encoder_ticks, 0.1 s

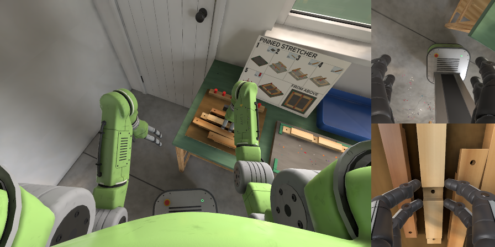R joints 7 -19 64 58 134 129 -25, 474 -244 31, 0 1 -100, -88 48 0, 36, tips 18 -27 147, 18 26 146, -18 25 146, -18 -26 147. L joints -7 -57 92 82 111 159 -152, 352 164 146, 0 0 -100, 0 -100 0, 126, tips 18 74 147, 18 -74 147, -18 -74 147, -18 74 147. Torso joints 676. Base. Camera 97 -4 745, 48 -2 -88, -5 -100 0
2128,1830,2781,2702,3574,3513,1767,36,18,-27,147,18,26,146,-18,25,146,-18,-26,147,1968,1398,3094,2979,3307,3853,315,126,18,74,147,18,-74,147,-18,-74,147,-18,74,147,676,0,0,2048

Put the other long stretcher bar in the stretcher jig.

2128,1829,2780,2704,3574,3510,1768,32,18,-23,146,18,23,146,-18,23,146,-18,-23,147,1968,1398,3094,2979,3306,3854,315,126,18,74,147,18,-74,147,-18,-74,147,-18,74,147,676,0,0,2048
